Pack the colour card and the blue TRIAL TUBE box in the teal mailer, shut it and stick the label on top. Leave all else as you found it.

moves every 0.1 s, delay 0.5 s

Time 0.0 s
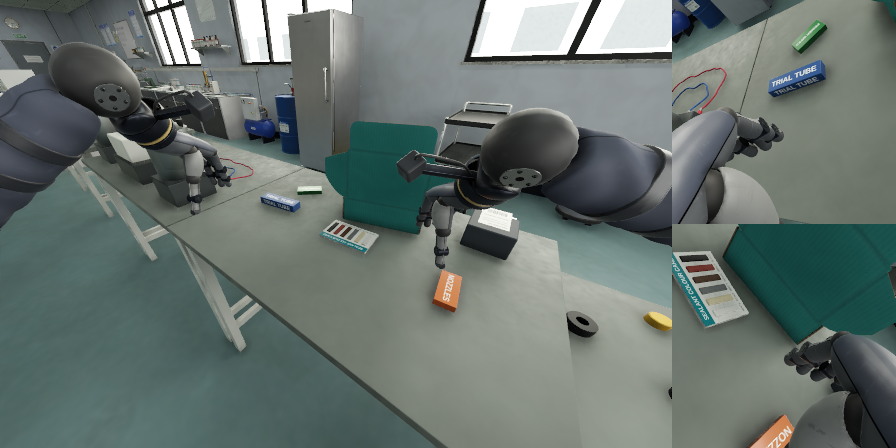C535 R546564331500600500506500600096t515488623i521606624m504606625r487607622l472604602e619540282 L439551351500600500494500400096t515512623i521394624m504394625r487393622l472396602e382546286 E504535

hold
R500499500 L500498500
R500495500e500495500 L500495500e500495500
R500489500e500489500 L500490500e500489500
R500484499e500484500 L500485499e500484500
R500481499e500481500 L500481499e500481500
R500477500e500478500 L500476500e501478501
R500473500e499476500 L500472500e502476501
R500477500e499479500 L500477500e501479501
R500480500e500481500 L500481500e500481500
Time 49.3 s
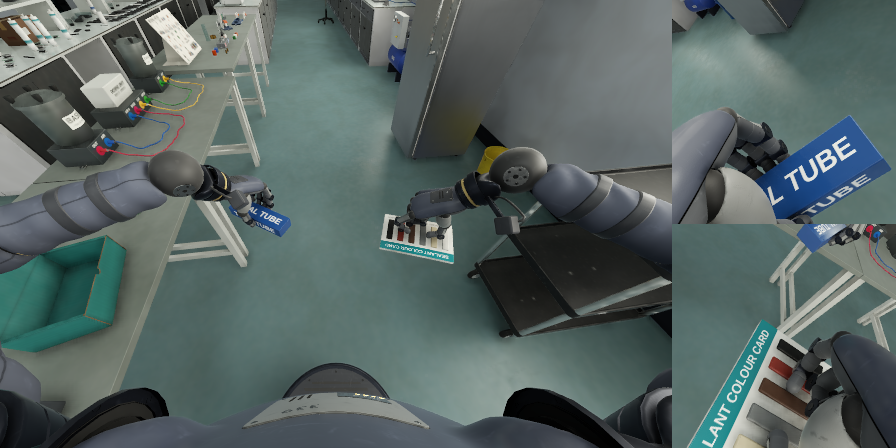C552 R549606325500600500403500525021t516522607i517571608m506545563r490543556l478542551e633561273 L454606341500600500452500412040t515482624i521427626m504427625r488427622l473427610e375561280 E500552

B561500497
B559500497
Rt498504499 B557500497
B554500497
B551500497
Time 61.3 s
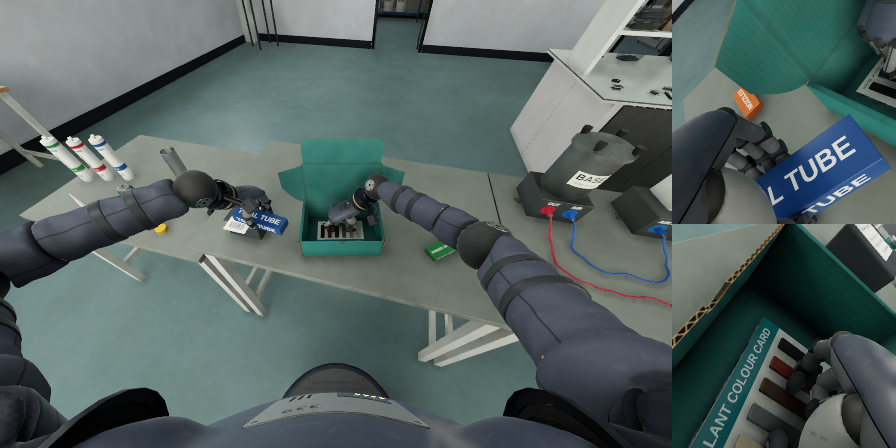C552 R506657366500600500400500499021t516521607i517570608m506545563r490543556l478542551e573589307 L448622353500600500463500407040t516482625i521427625m504427625r488427621l472426610e377568278 E500552

R500502500t500498500i500502500
Rt499497500i499503500
Rt499497500i499504500
R501502499
Rt500497501
Ri499504501
Rt500496501i499505501
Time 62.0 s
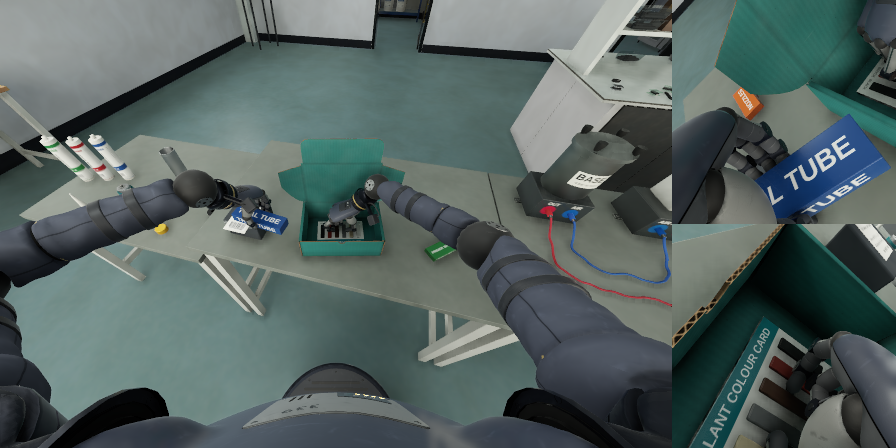C552 R506657366500600500400500499022t517520606i517570608m506545563r490543556l478542551e573589307 L448622353500600500463500407040t516482624i521427625m504427625r488426621l472426610e377568278 E500552

R501501499
R501499499t500495501
R501497500i499506502
R500493500t500495501
R500490500i499506502
R500484499t500495500 L505500500500499500500
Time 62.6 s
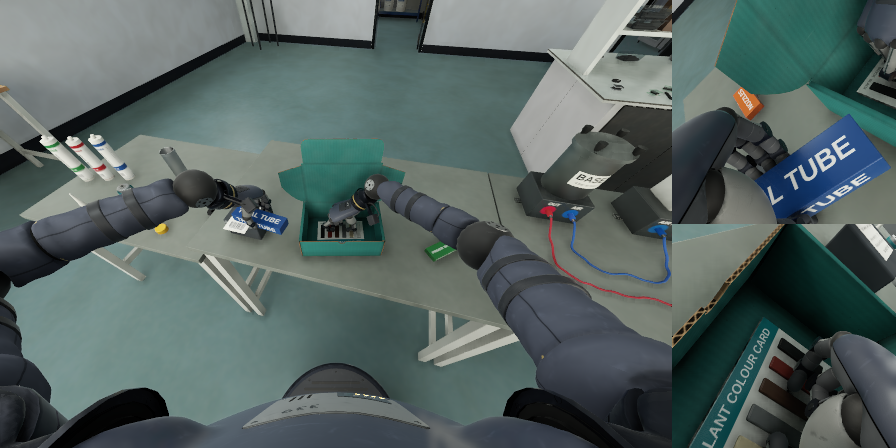C552 R506657366500600500400500499024t516519607i517572607m506545563r490543556l478542551e573589307 L448622353500600500463500407040t516482624i521427625m504427625r488426621l472426610e377568278 E500552

R500475499i499506501 L513501502500497500500e508502511
R501463500t500497499i500503500m500499511r500497510l501497509 L526503505500494500500e516505521
R502452501t499500500i500501500 L539505509500490500500
R509449499t499504500i500497499m500500507r500498507l501498506e520476504 L550507511500488500500
R523455496500500502500t500501500i500501500m500500503r500500503l500500502e530479498 L554507511500487501500
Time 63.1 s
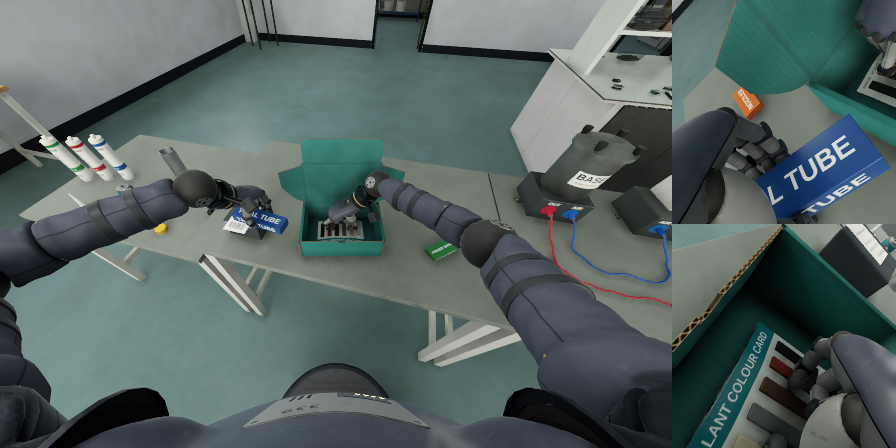C552 R506652366500600500400500499026t516518607i516574609m506545563r490543556l478542551e575587307 L448622353500600500464500407040t516482624i521427625m504427625r488426621l472426610e378568278 E500552

R539468494500500503500i500501499e538487490 L555506510500488501500
R550482492499500503500e540495484 L555506510501490500500
R555492492499500504500t499497502i499502502e539500480 L555506510501492500500
R556497492499499504500e537501477 L555504509500495500500
R556497492500500503500t499496504i499503505e534499477 L550508507
